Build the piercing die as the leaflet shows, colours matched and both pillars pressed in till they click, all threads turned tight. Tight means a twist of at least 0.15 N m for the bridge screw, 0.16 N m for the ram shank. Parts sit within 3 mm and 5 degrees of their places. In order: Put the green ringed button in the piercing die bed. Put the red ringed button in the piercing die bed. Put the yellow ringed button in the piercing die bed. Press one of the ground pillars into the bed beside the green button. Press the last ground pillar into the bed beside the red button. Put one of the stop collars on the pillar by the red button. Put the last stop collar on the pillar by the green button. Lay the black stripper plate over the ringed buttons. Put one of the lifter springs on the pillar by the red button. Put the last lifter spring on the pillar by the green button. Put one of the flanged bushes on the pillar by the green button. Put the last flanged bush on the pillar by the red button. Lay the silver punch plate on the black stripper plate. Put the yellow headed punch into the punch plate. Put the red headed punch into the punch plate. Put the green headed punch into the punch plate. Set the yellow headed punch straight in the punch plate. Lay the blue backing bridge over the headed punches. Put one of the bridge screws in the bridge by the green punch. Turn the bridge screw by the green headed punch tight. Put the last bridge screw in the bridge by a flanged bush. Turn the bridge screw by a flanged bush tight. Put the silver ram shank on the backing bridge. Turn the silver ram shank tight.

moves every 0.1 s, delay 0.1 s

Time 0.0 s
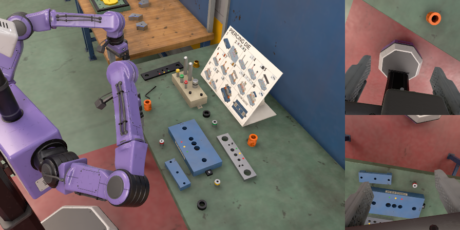C546 R457699437500600500431500572094e464677360 L438708530500600500569500428094e356647513

hold
R500498500 L500498500
R500492500e500492500 L500492500e500492500
R500483500e500483500 L500483500e500483500
R500474500e500474500 L500474500e500474500
R499466500e499468501 L499466500e500470499
R499465500e499467501 L499465500e500470499
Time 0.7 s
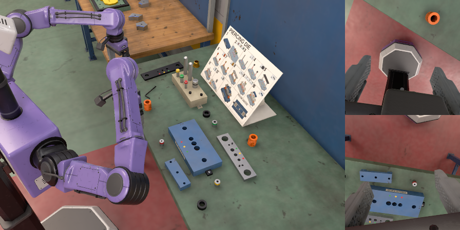C546 R458695437500600500431500572094e464673360 L438704530500600500569500428094e356643513

R500467500e499468501 L500467500e500470499
R500469500e500469500 L500469500e500470500
R500470500e500470500 L500470500e500470500
R500470500e500470500 L500470500e500470500
R499471500e500471500 L500470500e500471500
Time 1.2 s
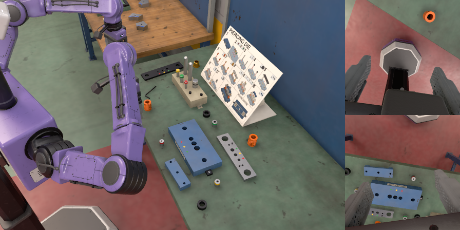C546 R458682437500600500431500572094e464661360 L438692530500600500569500428094e356632513

R499471500e500471500 L500471500e500471500
R499475500e501473499 L500475500e500471501
R500481500e501479499 L500482500e500475501
hold
hold
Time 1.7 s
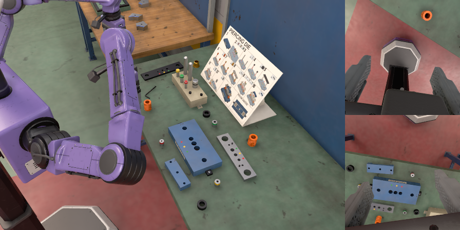C546 R457672437500600500431500572094e464650360 L438681530500600500569500428094e356620513

hold
hold
hold
B500500496
B500500489
B500500478
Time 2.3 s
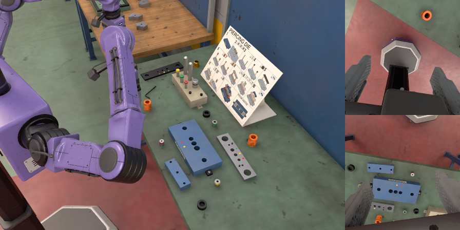C546 R457671437500600500431500573094e464648360 L438680530500600500569500427094e356619513

B500500468
R501500498 L501499498 B500500459
B500500451
R500500498 B500500443
B500500435
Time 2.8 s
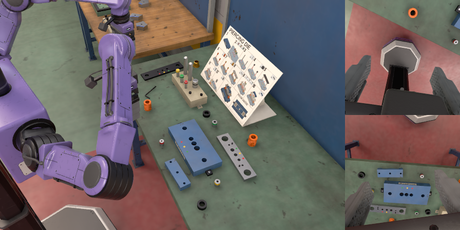C546 R458671425500600500440500580094e456649348 L449680520500600500560500420094e365619512

L500500499 B500500429
B500500423
B500500419
B500500415
L500499499 B500500412
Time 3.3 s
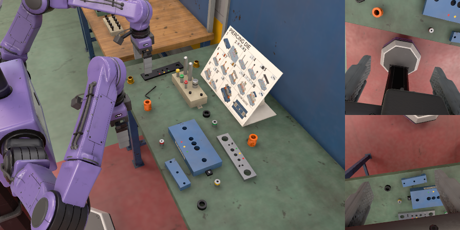C546 R454671399500600500461500592094e433649324 L469680493500600500539500408094e386619506

B500500410
B500500409
B500500410
B500500411
R499499500 B500500414
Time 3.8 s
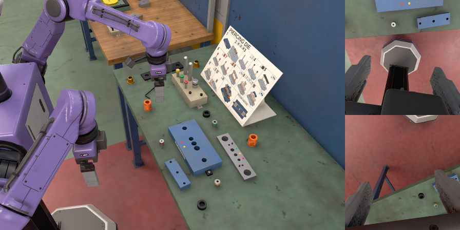C546 R441671369500600500491500600094e398649305 L483680454500600500509500400094e408619492

B500500417
B500500422
B500500427
R500500501 L500500501 B500500434
B500500441
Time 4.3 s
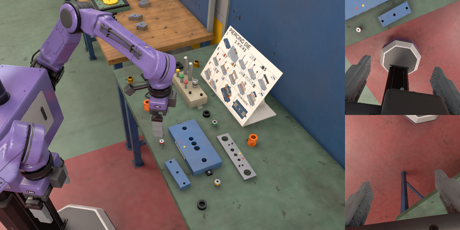C546 R421671347500600500519500598094e362649297 L485680417500600500481500402094e424619474

L500500502 B500500450
B500500458
B500500467
R501500501 B500500476
R501500501 L501500502 B500500486
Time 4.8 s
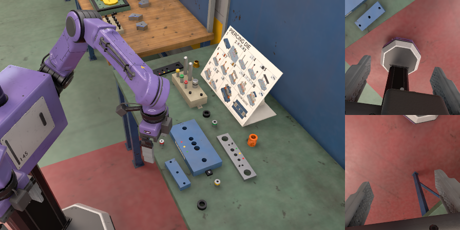C546 R407671337500600500535500594094e340649297 L482680395500600500465500406094e430619461

B501500497
B505500509
B511500522
R503500501 B519501536
L503502501 B526501548
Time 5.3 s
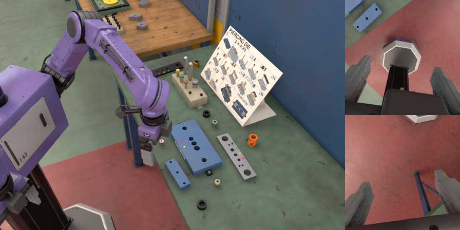C546 R407671336500600500535500594094e342649296 L483680394500600500465500406094e432619461

L504502502 B532502559
B537502567
R502500502 B541503575
B544503580
B545504584
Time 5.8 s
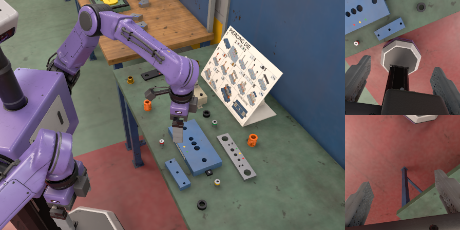C546 R441671345500600500515500599094e384648292 L503680418500600500485500401094e439618472

B546504585
L500500502 B546504583
B544503579
B541503574
B537503567
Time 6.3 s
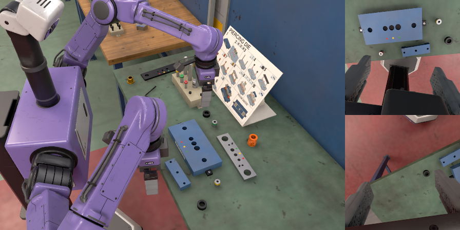C546 R483671369500600500486500599094e444648302 L521680456500600500514500401094e444618490

B532502559
L499499499 B525502546
R498499499 B519501534
B512501522
R497499497
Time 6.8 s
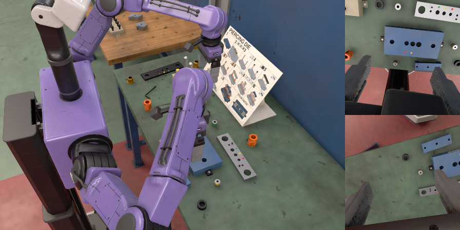C546 R507671391500600500468500595094e480648318 L527681484500600500532500405094e445619502

L499499497
R497499497
L499499498
hold
hold
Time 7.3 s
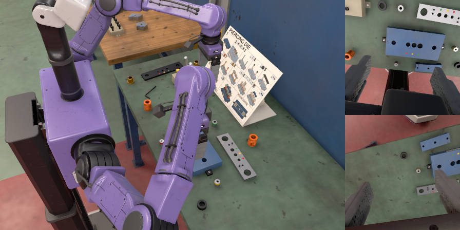C546 R507671392500600500467500594094e482648319 L527680485500600500533500406094e445619503

hold
hold
hold
L501509501500505500500 B500500500
L504521504500510500500
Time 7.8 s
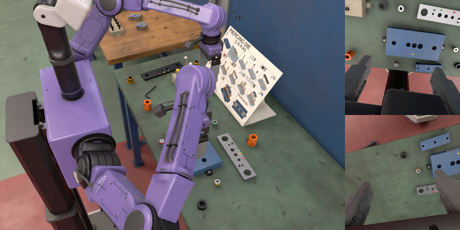C546 R507671392500600500466500594094e483648319 L527680485500600500534500406094e445619503

L509543507500520500500
L513560510500529500460
L515574512500536500460
L516581513500540500472e529537523
L517583513500541500500e530542523
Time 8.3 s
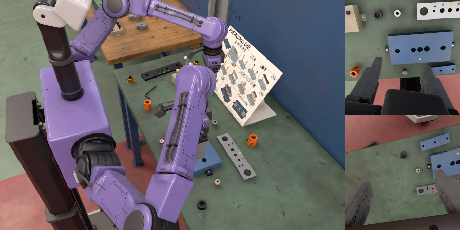C546 R507671392500600500466500594094e483648319 L531696488500600500508500400054e451624507

L516585513500542500500e530547521
L517585513500542499500e529551518
L517585514500542499500
L517584513500541499500
L516580513500539499500
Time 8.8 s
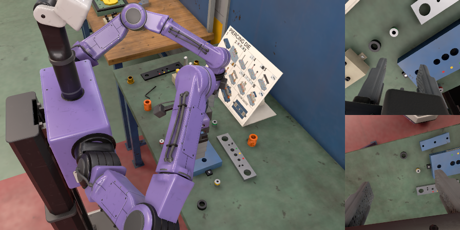C546 R508671392500600500466500594094e483648319 L537728493499600500455500411049e462642514

L513567511500533499500
L510551508500525499500
L506530505500515499500
L503515502
hold
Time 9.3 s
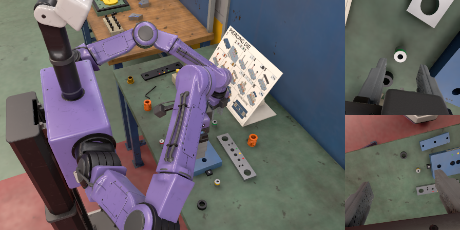C546 R508671392500600500466500594094e483648319 L542752496500600500423499437049e469660515

hold
hold
hold
L500505500
L501512500
L501519500
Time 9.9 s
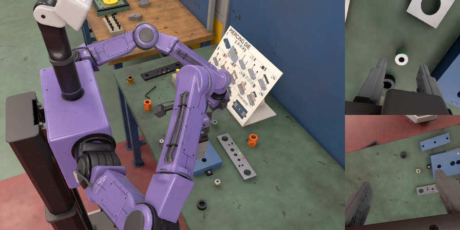C546 R508671392500600500466500594094e483648319 L542754497500600500421500438049e469661515

L501524501500501500500
L501523501
L500519501
L500512500
hold
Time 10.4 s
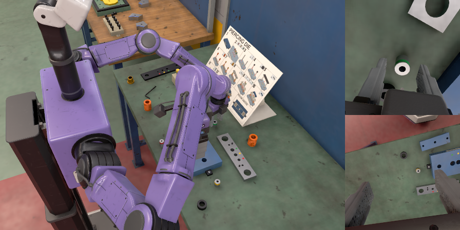C546 R508671392500600500466500594094e483648319 L543762497500600500421500439049e471667514

hold
hold
L500500500500500500460
L500500500500500500460
L500500500500500500466
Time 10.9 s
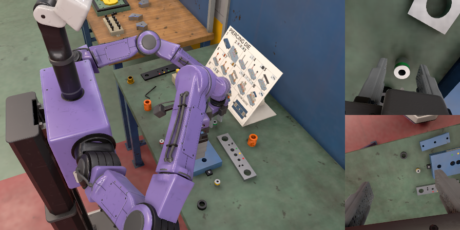C546 R508671392500600500466500594094e483648319 L543763497500600500421500439034e471668514

hold
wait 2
R503509503500495500500 L500491500
R507521507500488500500 L499482498
R514541513500477500500 L495474492e495480505
R520558518500468500460 L490472484e495476503
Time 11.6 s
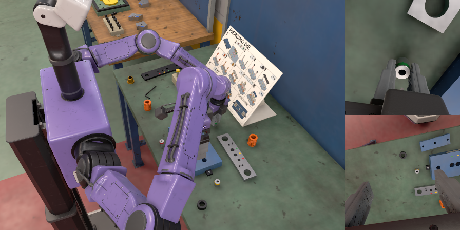C546 R509674393500600500461500592094e483649319 L543761497500600500421500439023e471666514

R525571522500460500460 L488478479e495478501
R527577524500457500460 L487484476e496481498
R528580525501455500500 L482488469
R528580526501454499500 L478489462
R528581526501454499500 L477491463
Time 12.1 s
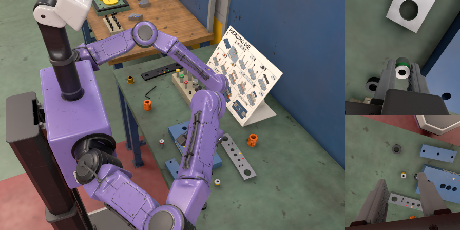C546 R518701402499600499420500560046e492658323 L538753488500600500421500439023e469658514

R527580525501453499500e526530522 L480492468
R527581525501454499500e526534525 L481495469
R528581526501454499500 L480496465
R528581526501455499500 L473497454
R527578524501456499500 L469496446
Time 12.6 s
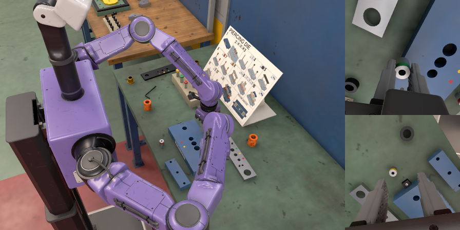C546 R529732411499600499400499504046e502669331 L529751475500600500421500439023e468651510

R522565520501463499500e516530527 L469496449
R517549515501472499500e511527521 L475497459
R510530510501483499500e506518513 L485498475
Le500499496
hold
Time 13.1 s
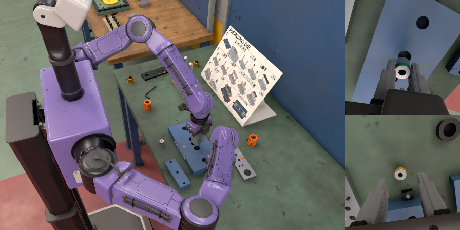C546 R537753418499600500407499463046e509680341 L520750458500600500421500439023e467645501

hold
hold
hold
L500507500
L500514500
L500520500
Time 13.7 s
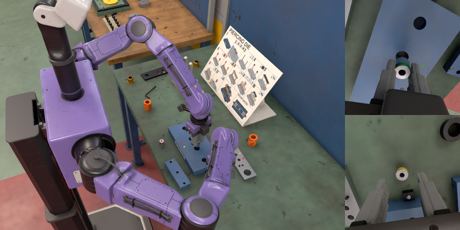C546 R537754418500600500408500462046e509681341 L520750458500600500421500439023e468645501

L500521499
L500520499
L500517500
L500512500
hold
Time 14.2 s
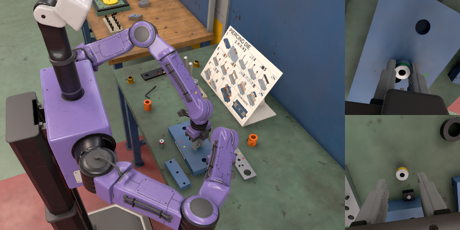C546 R537754418500600500408500462046e509681341 L520757458500600500421500439023e470649499

hold
L499501500
hold
hold
L499501500500500500517
hold
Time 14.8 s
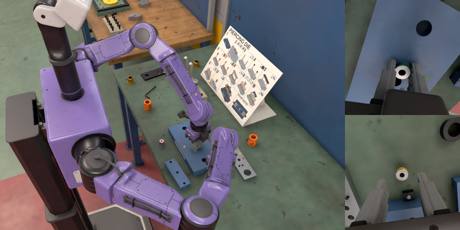C546 R537754418500600500408500462046e509681341 L520759458500600500421500439024e470650499

hold
hold
L500498500
L500490500
L498482501
L484475505500503500500e488478512
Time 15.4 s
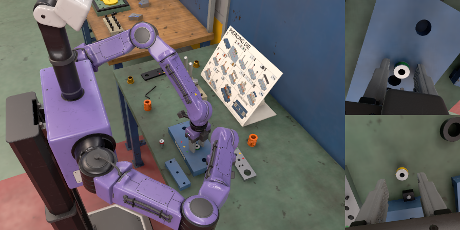C546 R537754418500600500408500462046e509681341 L520758458500600500421500439040e470650499

L466475510500507500504e482470519
L445484517500511500500e476465524
L431494521500514500500e474466523
L423503523500515501500e474469520
L424507522500515501500e475473516
